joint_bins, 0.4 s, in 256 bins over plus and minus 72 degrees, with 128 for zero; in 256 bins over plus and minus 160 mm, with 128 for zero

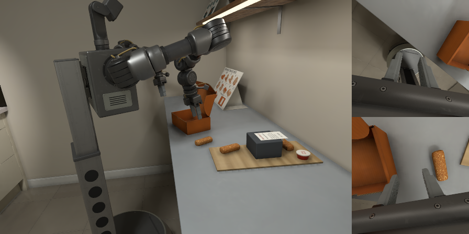R joints 109 19 -117 130 -67 -11 20, 442 -157 126, 22 -1 -98, -6 -100 0, 46. L joints 114 53 -118 122 -63 9 -16, 458 301 161, 6 -22 -97, 9 -97 22, 32. Torso joints 781. Base. Camera -139 -1092 490, 42 85 -31, 88 -46 -8

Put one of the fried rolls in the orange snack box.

129 149 125 141 127 123 114 108 128 129 128 127 128 128 127 75 128 128 128 128
